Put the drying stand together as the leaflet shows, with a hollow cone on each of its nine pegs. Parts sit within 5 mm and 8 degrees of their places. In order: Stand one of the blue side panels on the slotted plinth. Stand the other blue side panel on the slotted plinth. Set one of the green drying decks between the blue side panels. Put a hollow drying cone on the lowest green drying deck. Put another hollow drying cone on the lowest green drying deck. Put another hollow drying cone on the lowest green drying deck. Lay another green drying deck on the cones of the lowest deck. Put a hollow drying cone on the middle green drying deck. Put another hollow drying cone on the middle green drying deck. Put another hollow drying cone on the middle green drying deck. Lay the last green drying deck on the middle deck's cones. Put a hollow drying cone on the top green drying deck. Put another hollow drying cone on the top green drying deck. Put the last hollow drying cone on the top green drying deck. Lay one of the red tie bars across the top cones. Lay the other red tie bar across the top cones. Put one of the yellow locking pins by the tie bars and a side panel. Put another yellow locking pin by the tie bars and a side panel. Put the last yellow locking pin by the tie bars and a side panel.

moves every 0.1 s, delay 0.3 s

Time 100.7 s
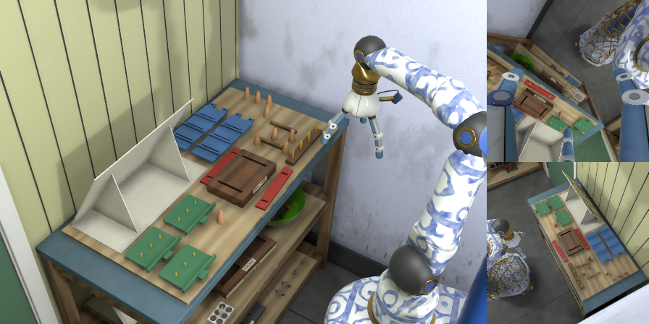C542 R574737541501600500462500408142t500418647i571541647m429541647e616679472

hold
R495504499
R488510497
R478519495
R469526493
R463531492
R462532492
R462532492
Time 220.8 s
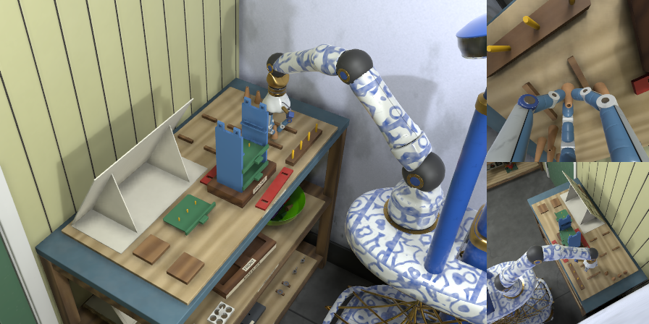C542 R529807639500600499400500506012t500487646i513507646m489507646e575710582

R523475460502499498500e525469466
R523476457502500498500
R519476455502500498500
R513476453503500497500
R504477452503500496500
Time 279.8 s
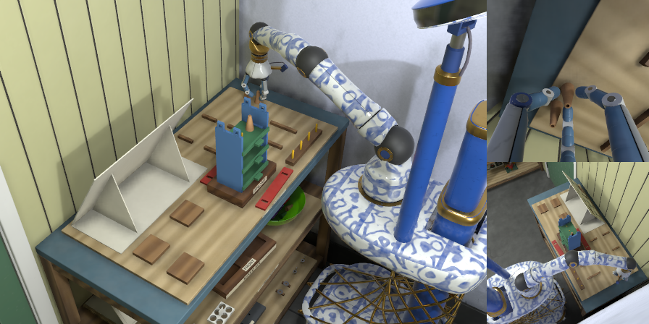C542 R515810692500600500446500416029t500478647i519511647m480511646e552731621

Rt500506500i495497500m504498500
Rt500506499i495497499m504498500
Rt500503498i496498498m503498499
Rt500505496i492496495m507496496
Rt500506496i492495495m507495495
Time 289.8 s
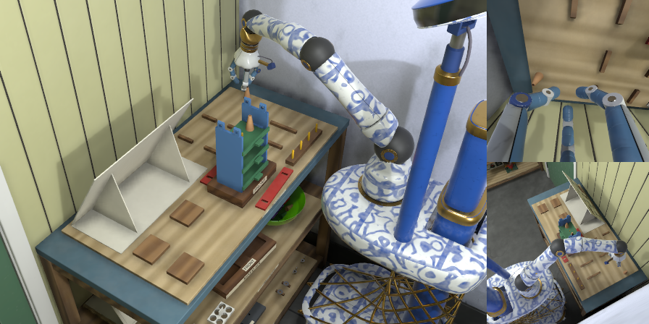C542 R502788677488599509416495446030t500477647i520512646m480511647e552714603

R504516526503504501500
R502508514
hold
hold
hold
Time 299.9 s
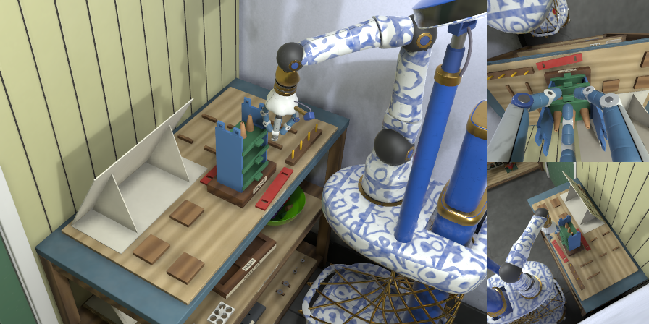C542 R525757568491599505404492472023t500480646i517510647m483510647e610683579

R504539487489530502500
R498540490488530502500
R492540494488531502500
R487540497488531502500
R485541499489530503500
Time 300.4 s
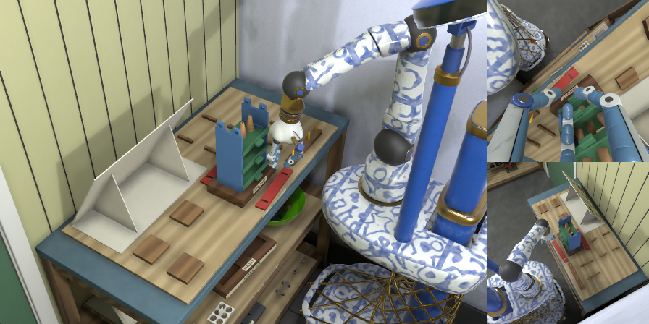C542 R528777560487599492404489527023t500480646i517510647m483510647e610682578

R484540500489530503500
R484538501489529503500
R486532501491525503500
R490524502494518502500
R495512501497510502500
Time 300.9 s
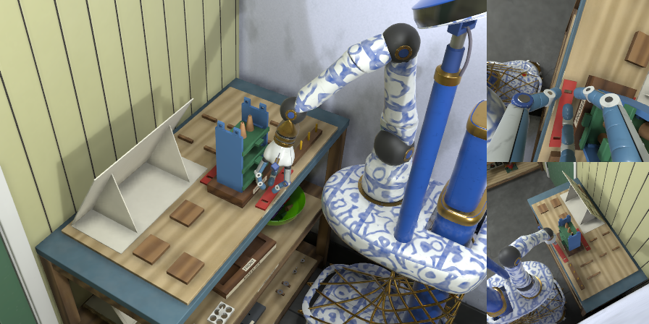C542 R520800558476595482437498577023t500480646i517510647m483510647e593683564

R498504501
hold
hold
hold
R500505500
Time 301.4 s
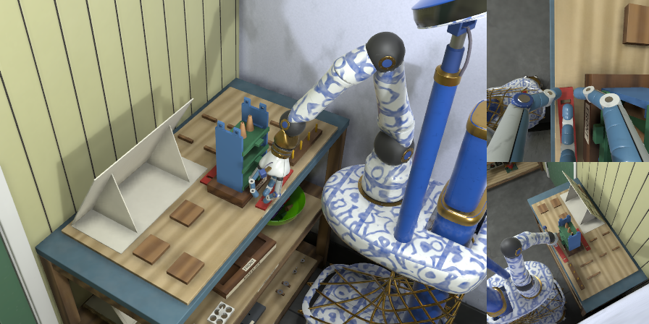C542 R517807559470594482451501587023t500480646i517510647m483510647e587685561

R500510500499499500500
R500513500
R500512500
R500509500
R499505499
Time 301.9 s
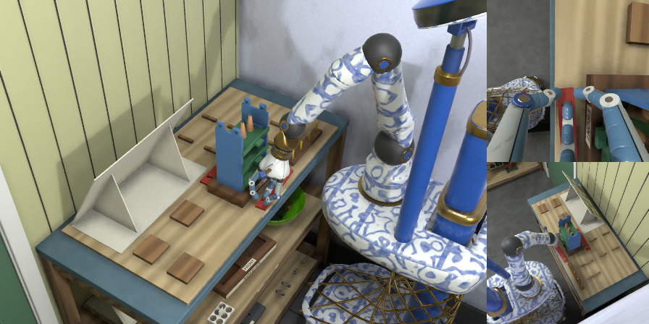C542 R517809558470594481451502587023t500480646i517510647m483510647e585686560

R496502494
R492500489
R490500486m498501501
R489500485
R488500484
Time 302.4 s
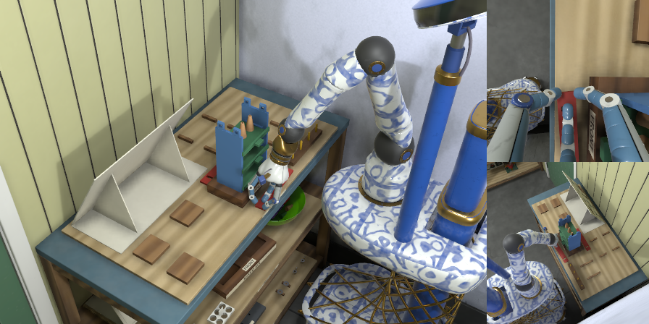C542 R516812557470594481451502587022t500480646i517510647m484509646e581687559

R487500484m497501501
R488500485m499500500
R489499485e495504488
R489499485m501500500e496505487
R488499484
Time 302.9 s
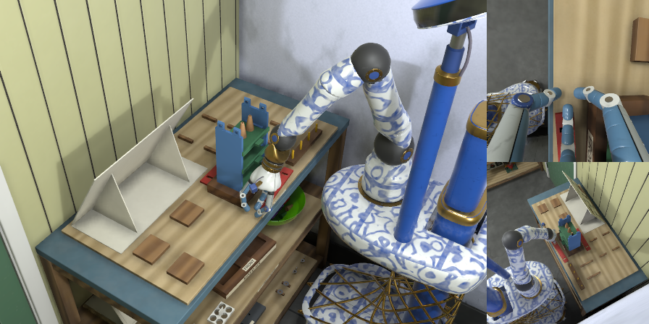C542 R510813549470594481451502587024t500480646i517510647m482510647e578689555

R488500485
R489500485
R489499485
R488499485
R488499485
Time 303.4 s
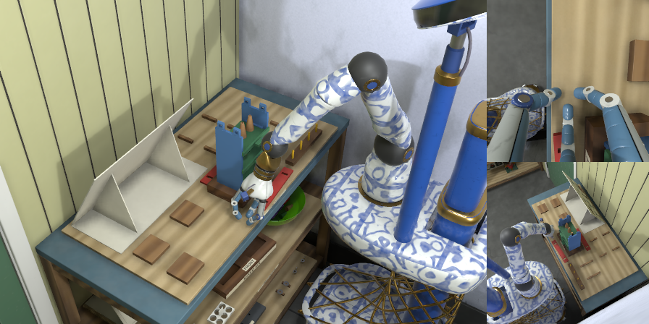C542 R503813541470594481451502587024t500480646i517510647m483510647e575692547

R488500485
R489500485
R489500485
R490499487
R491498489
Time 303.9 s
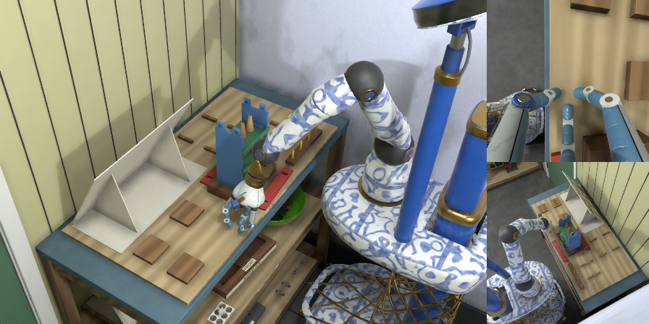C542 R498813534470594481451502587024t500480646i517510647m483510647e573695543

R495494493
R498489498500500500500
R500488500
R500490500
R500494500
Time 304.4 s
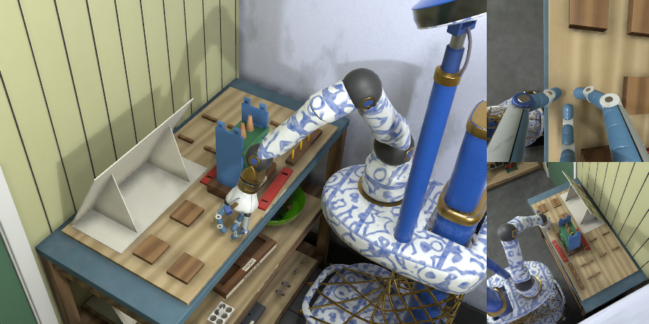C542 R493811528470594481451502587024t500480646i517510647m483510647e572696539

hold
hold
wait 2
R506500508
R512499516
R520498526
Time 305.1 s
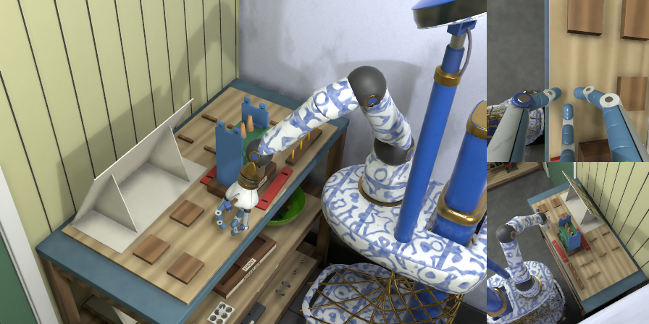C542 R493808528470594481451502587024t500480646i517510647m483510647e574696539

R525499533e513487520
R528499537
R529500538
R528502537
R527504535501501499500
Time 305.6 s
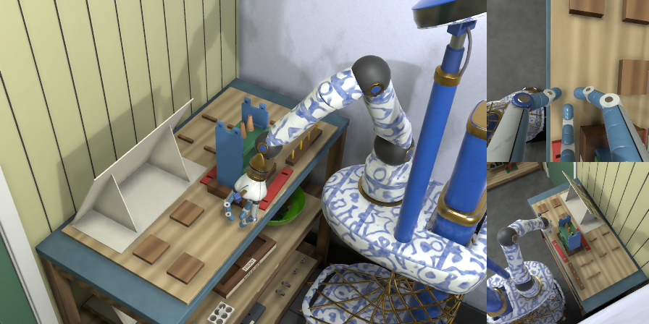C542 R501807538470593481450502587024t500480646i517510647m483510647e578691546

R522506528
R516506521
R509504512
hold
hold
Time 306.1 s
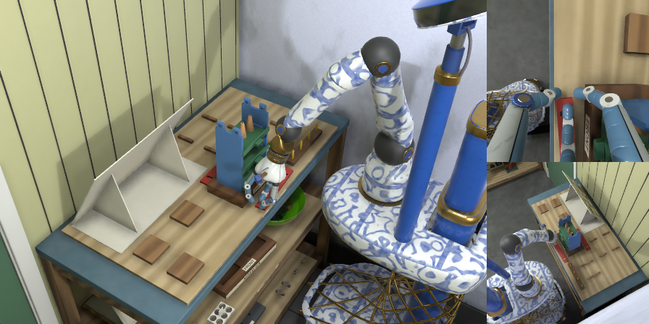C542 R515808555470593481451501587024t500480646i517510647m483510647e584686558

hold
hold
R500503500
R500506500500499500500
R500508500
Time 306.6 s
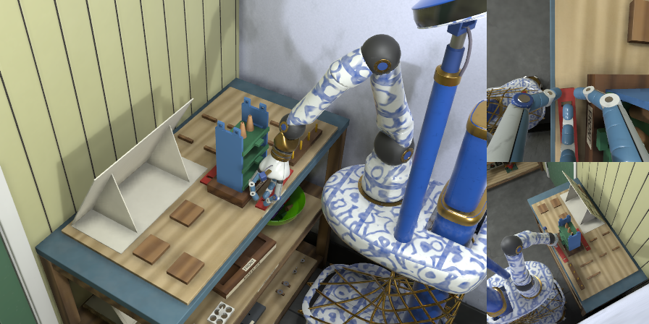C542 R517809558470594482451501587024t500480646i517510647m483510647e584686559

R500508500
R500506500
R500503500
R500502500499500500500m499500500
R500501500
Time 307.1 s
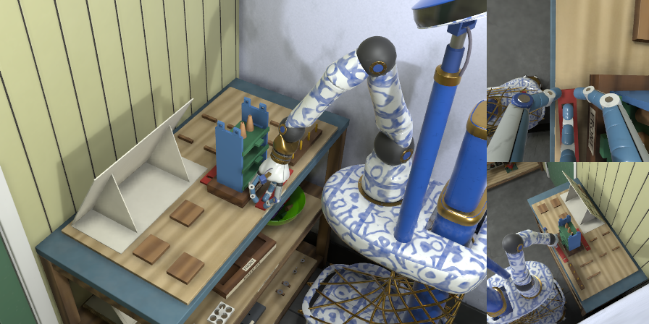C542 R517813558471594482450501587023t500480646i517510647m483510647e581687559

Rm497500501
hold
Rm496501501
hold
Rm496501502
Rm495501502
hold
R499501498m495501502
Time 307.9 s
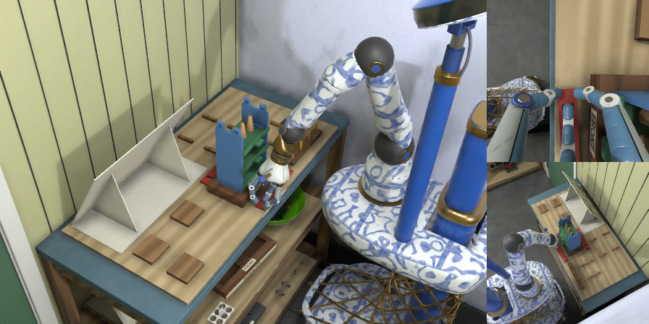C542 R517813558471594481450502587022t500480646i517510647m484510646e581687559

R497501496m494501502
R495501493
R493502490m495501502
R491502487m495500503
R488502485
R487502483e493505487
R487502482
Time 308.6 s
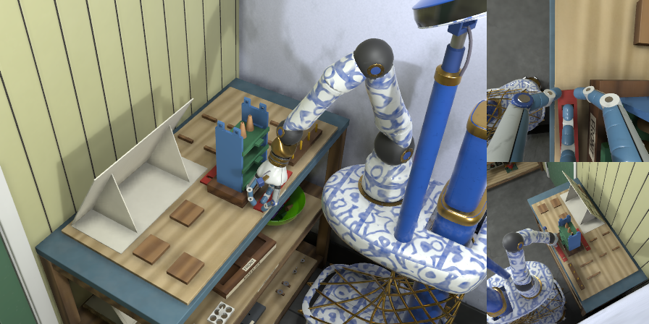C542 R515813556471594482451502587023t500480646i517510647m483510646e580688557

R487502481m494501503
R486502482
R486502482
R486502482m494502503
R486502482
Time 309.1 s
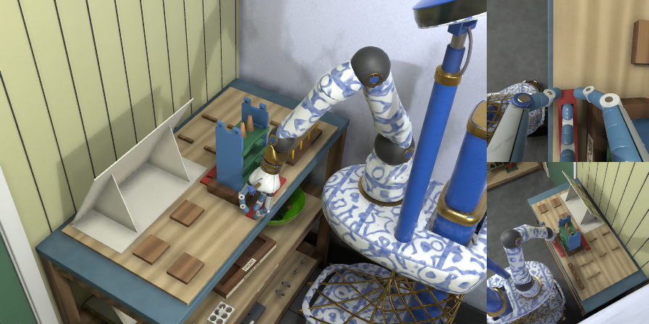C542 R508813547471594482451501587023t500480646i517510647m483509646e577690550

R486502482
R487502482
R487502482m494502503
R487503482
R486503481
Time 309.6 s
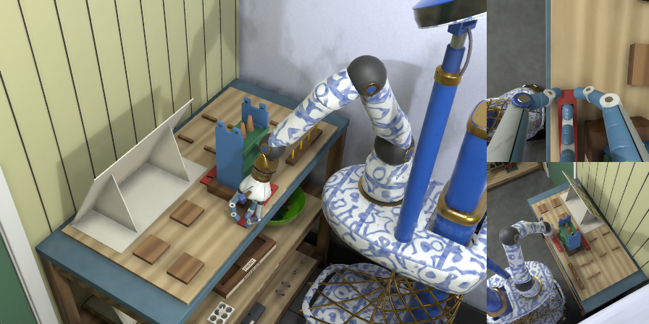C542 R502813540471594482451501587023t500480646i517510647m483510647e574693546

R486503482
R486503482
R490502485
R493500489
R496495494
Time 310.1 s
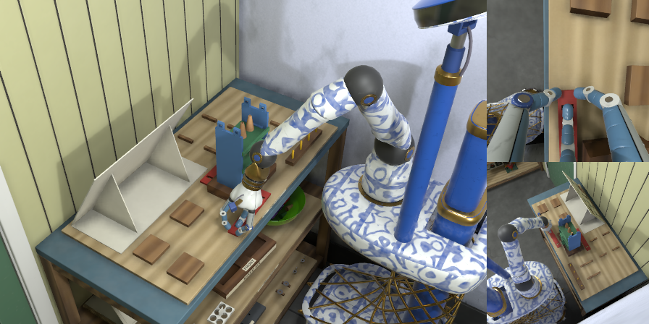C542 R496813532471594482451501587024t500480646i517510647m483510647e572696540

R498489497
R499487499e508497498
R500489500m503499498e507497497
Rm505499497e503498499
R500498500
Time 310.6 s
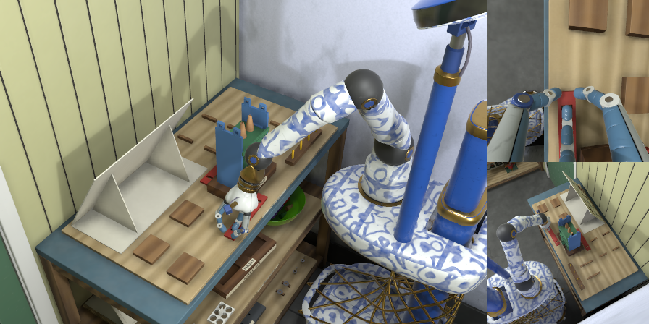C542 R493810528470594481451502587027t500480646i517510647m478511649e572697538

hold
hold
hold
R501499503502494499500t500494500i506503500m495503500
R502498505503487497500t500488500i511506500m491505500
R503496508504480495500t500487500i512507500m489506500
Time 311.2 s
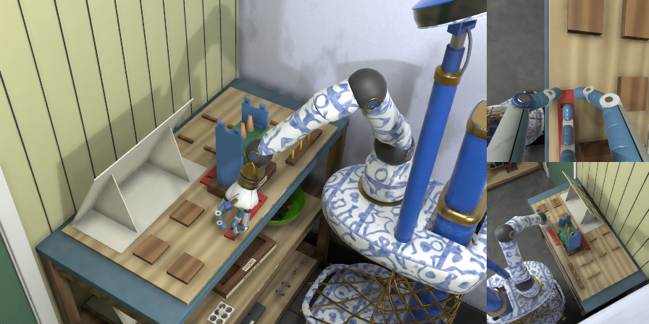C542 R493808528470594481451502587024t500480646i517510647m482510646e574696537

R504495510505475494500
R505495511506472493500
R504495511506471493500
R504496510506471493500
R505496510506471493500
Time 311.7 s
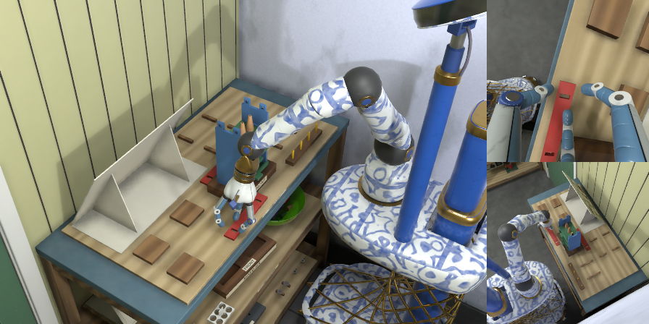C542 R496806532486597480422501563051t500466646i529517647m471517646e570697540

R505495510506472493500
R505495510507472492500e490509496
R505497509507471492500e490509494
R505499509506471493500e491508496
R505501510506471493500
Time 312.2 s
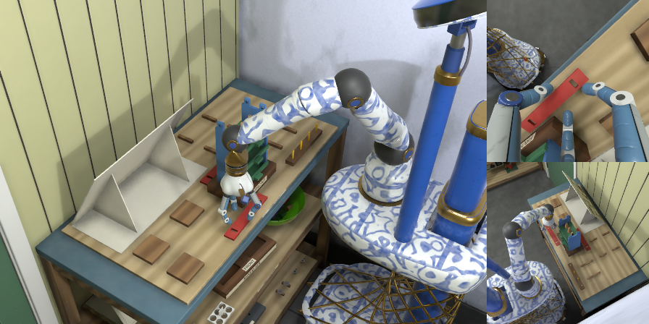C542 R498804537504599487403507522052t500466646i530517647m471517646e566699542

R506502509506472493500
R506502509506471493500
R505502509506471493500
R505503509506471493500
R506503508506472493500
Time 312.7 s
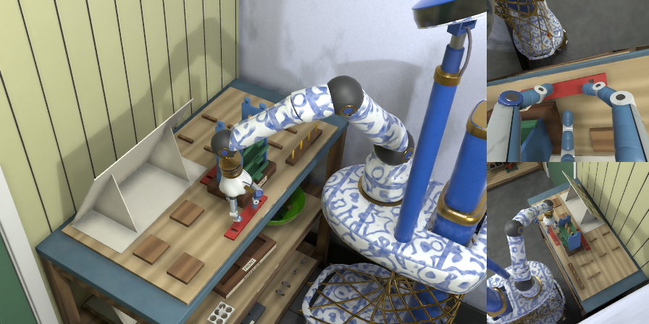C542 R502804542520598505406520472052t500466646i530517647m470517646e561703540

R506503509507471493500
R506502509506472493500e503503491
R505502507505477494500
R504501505504483496500
R502501503502491498500
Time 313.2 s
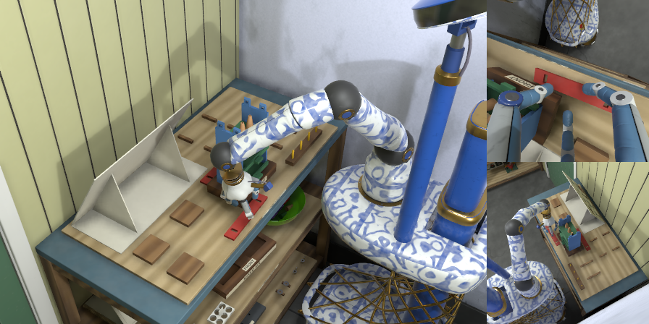C542 R505805548524593527436536432052t500466646i530517647m470517646e560705538

R501500501501497500500
hold
hold
hold
R500504500
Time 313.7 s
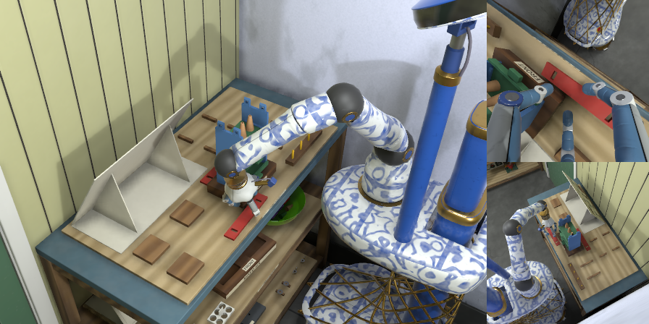C542 R506805550522591535454541422052t500466646i530517647m470517646e561705536

R500510500
R500515500
R500516501
R500513501
R500510500
R500507500
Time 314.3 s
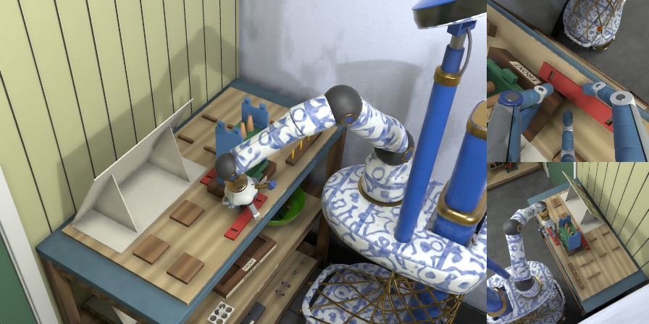C542 R506809550522591535453541422052t500466646i530517647m470517646e560707535

R501504500
R501502500
hold
R500502500500500499500
Rm500502501
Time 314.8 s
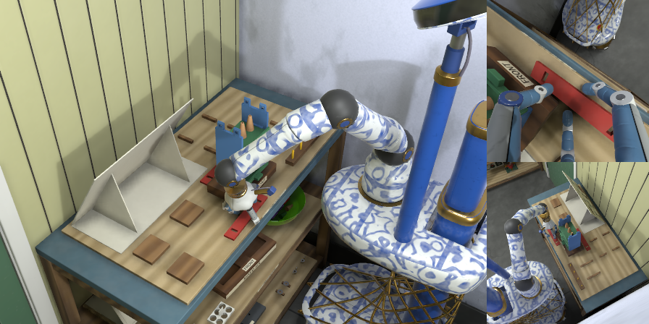C542 R506814550522591535453541422052t500466646i529516646m470516646e558709534

Ri501502501
R501501501
Rt500502500i498501501m502501501
R501500501t500508500i493497500m507497500
Rt500511500i489495500m511495500
R500499500t500512500i489494500m511495500
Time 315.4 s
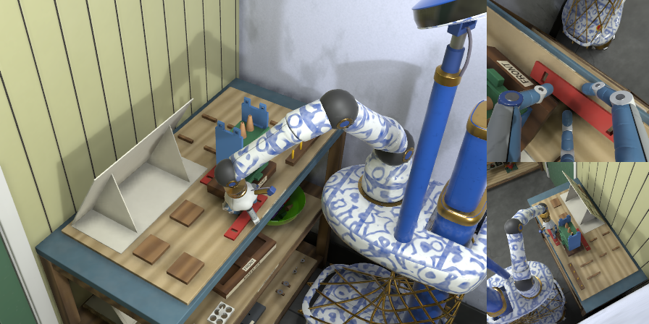C542 R506814550522591535453541422052t500466646i529516646m471516646e558709534

Rt500502499i496498498m504498498
R500500500t500502498i492496496m508496496
Rt500500499i494498497m506498497
Rt500505499i492497498m508497498
Rt500505499i490497497m509497497
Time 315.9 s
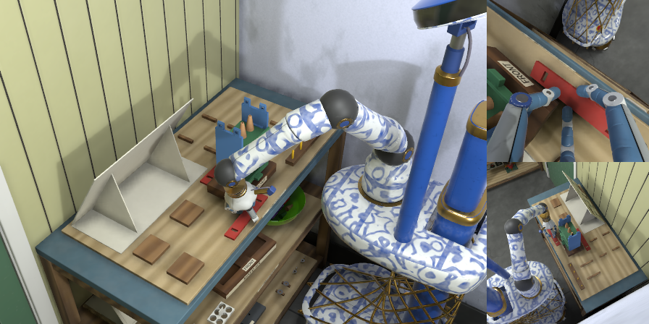C542 R506813550522591535453542422032t500477646i521511646m478511646e558709534

Rt500505499i489496497m510496497
Rt500504499i488496496m512496496
Rt500503499i488496495m513496495
Rt500503498i487496494m514496494
Ri486497494
Ri486497494
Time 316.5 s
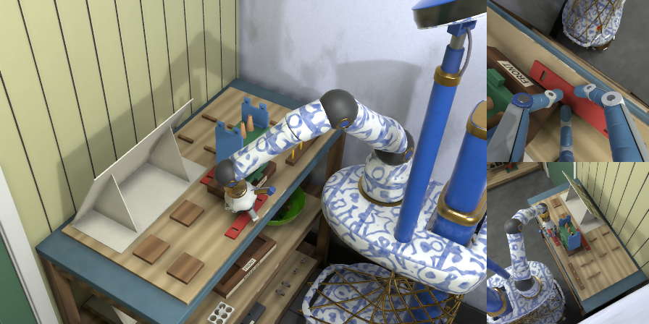C542 R506814550522591535453542422024t500484644i520508646m479508646e558709534

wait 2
R500495500t500498502i488499496m512499496
R500490500t500500501i486498495m514498495
R501484500i486497494
R502479500t500501499m514497494
R507468501500500501500
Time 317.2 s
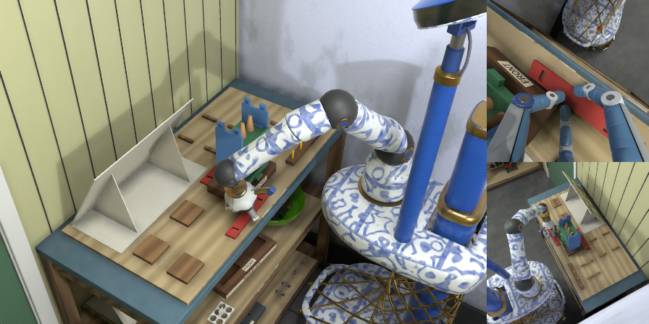C542 R506813550522591535453542422022t500486642i520506646m479506646e558709534

R513459502501500502500
R517451504502500502500e530475511
R515448507502501502500e530477513
R513446510502501502500e529478517
R512446512502501502500e527481519
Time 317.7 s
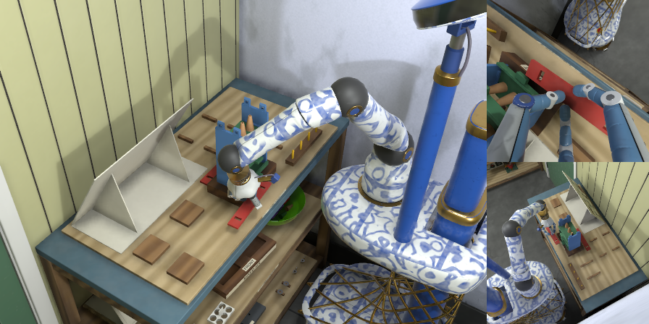C542 R509797551520591535453541422022t500486642i520506646m479506646e569698539

R512446513502501502500
R511445514502501502500
R508446517503501502500
R503449521503501502500
R497451526503501502500
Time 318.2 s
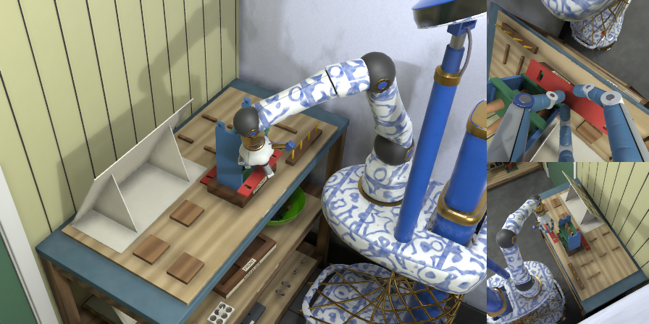C542 R516769556516591537450540423022t500486642i520506646m479506646e584688550

R491456531503502502500
R481467535503502503500
R472480539503501503500
R466489542503500502500
R465494541502500502500e470512494
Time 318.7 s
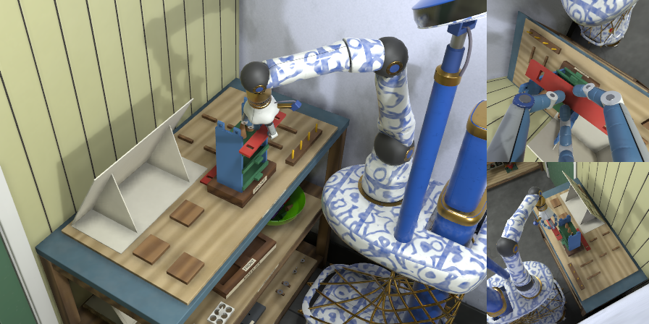C542 R516746567513591540447540425022t500486642i520506646m479506646e588686556

R471500533502500502500
R480505523502500502500
R489508512
R496509504
hold
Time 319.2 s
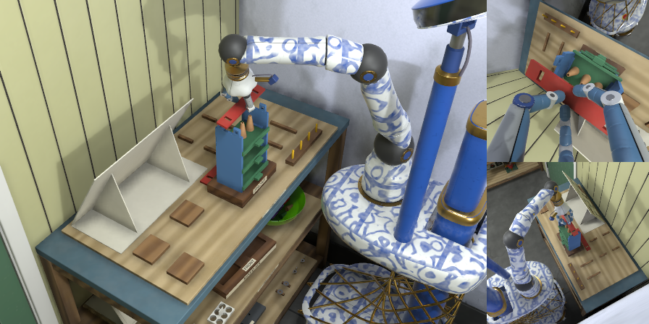C542 R500740586510590542445541427022t500486642i520506646m479506646e575690554

R500502500500500501500
hold
hold
hold
R500501500499500501500
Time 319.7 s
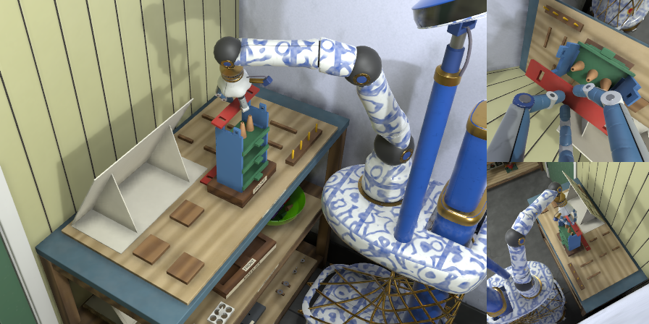C542 R497743589509590543444540428022t500486642i520506646m479506646e573691554

R500503500498500501500
R500504500497499502500
R500505501496499502500
R500504501497500502500
R499503501498500501500
R498502501
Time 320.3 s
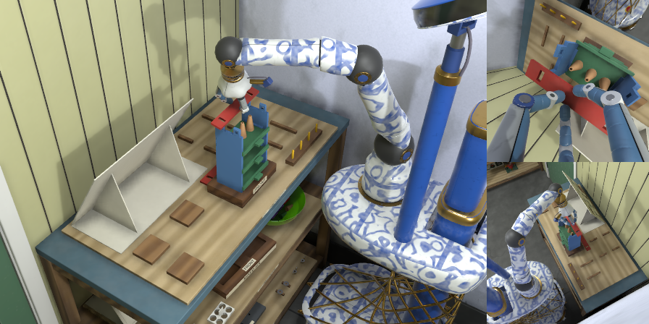C542 R497745589506591541444537426022t500486642i520506646m479506646e575690556

R497501502
R497501502498500498500
R498501502497500495500
R498503502495500493500
R498504502495500492500
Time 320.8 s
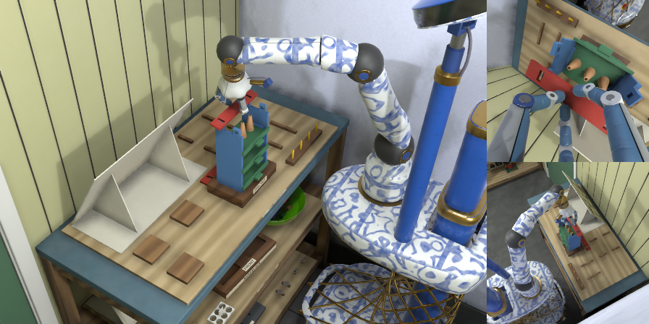C542 R496746590505592538443534425022t500486642i521506646m480506645e574690556

R498503501495500493500
R499503500496500495500
R500502501498500497500
hold
hold
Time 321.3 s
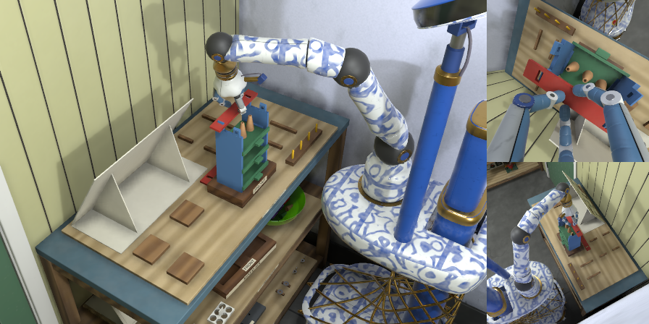C542 R496748590516594531447535422021t500486642i521505646m480506645e566694557

hold
R500501500
R500503500
R501506500
R501508500
R500508500
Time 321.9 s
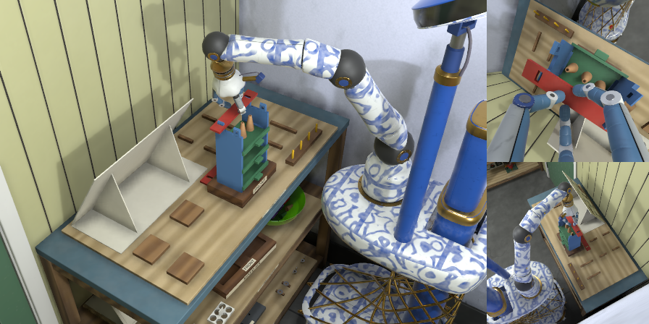C542 R496748590518594529448535422021t500486642i521505646m480506645e564695557

R500506500
hold
R500500500
hold
hold
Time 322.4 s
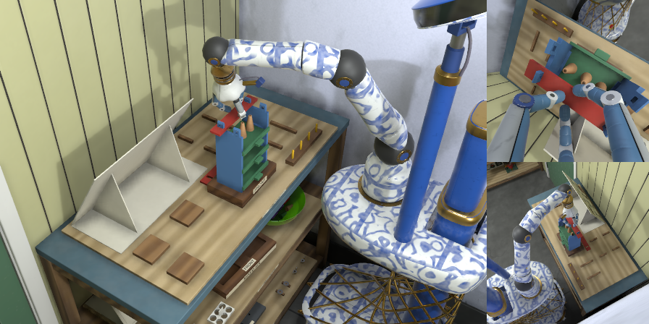C542 R496752590519594529448535422021t500486642i521505646m480506645e564695557

Ri487497494m513497494
Rt500496502i492499497m508499497
Rt500489504i500504500m500504500
Rt500485504i506507501m494507501
Rt500488502i507508501m493508501
Ri506509501m495507501
Ri502505500
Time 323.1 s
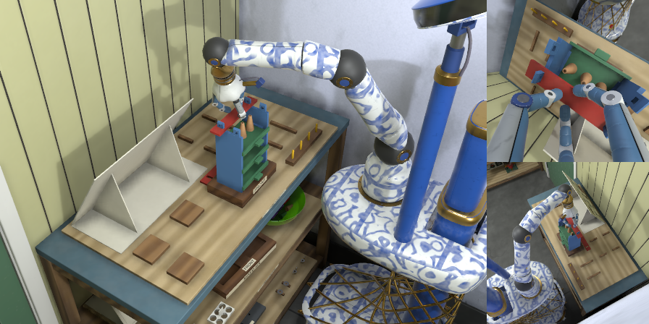C542 R496752590518594529448535422027t500479645i521507645m479507645e565695557

Ri500502500m500502500
R501500501
hold
R501499501
R501499501
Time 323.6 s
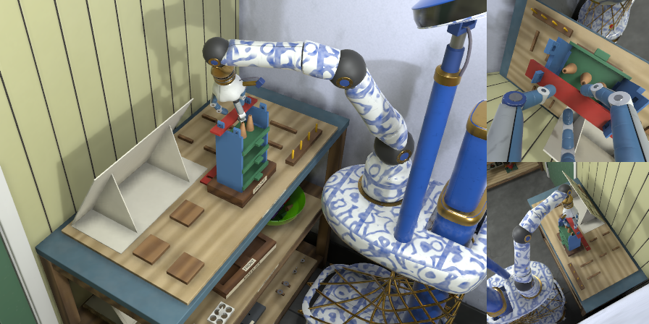C542 R496752590518594529448535422045t500470646i527516646m474515646e565695557

R501499501
R500496501
R500493500
R500492500
R501492500
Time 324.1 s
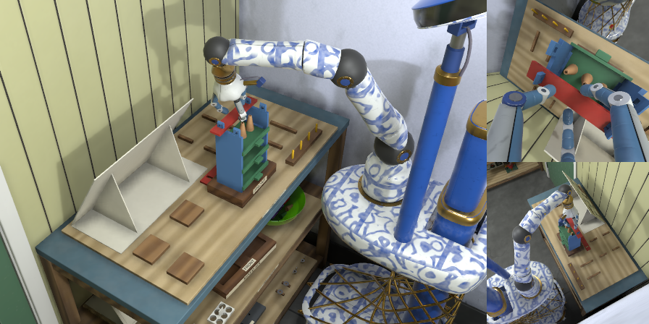C542 R496752591518594529448535422045t500470646i526515646m474515646e565695557

R500494500
hold
hold
hold
R500494501t500505500i496497500m504497500
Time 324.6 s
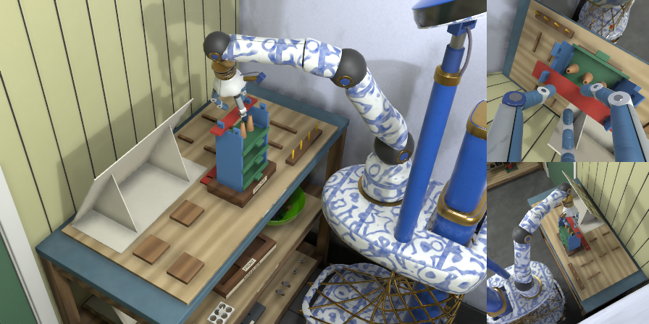C542 R496748591518594529448534422045t500470646i526515646m474515646e565695558

R499488504499503501500t500510500i491495500m509495500
R496487514497510504500t500503499i497498499m504498499
R493490525494518506500t500501500i499500500m501500500
R490496533492524507500t500503500i497498500m503498500
R490504534492527507500t500503499i496498499m503498499
R492520528494529503500t500506498i491495497m509495497
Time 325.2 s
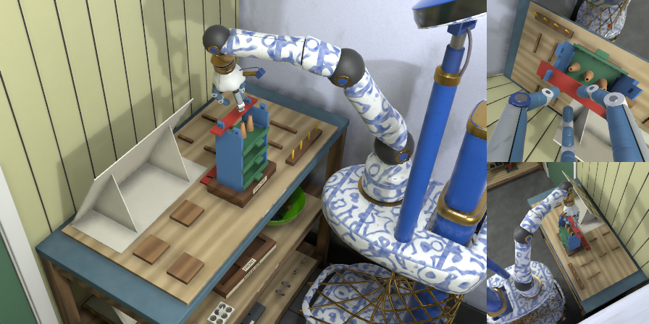C542 R495745593518595527443532425031t500477646i521512646m480512646e563696559

R495535521496530499500t500502501i498499501m502499501e478518512
R496546517497530496500t500501500i499499500m502499500e477521508
R498550515498530495500t500498502i502501502m498501502
R498551514498530494500t500499501
R498551514497531494500
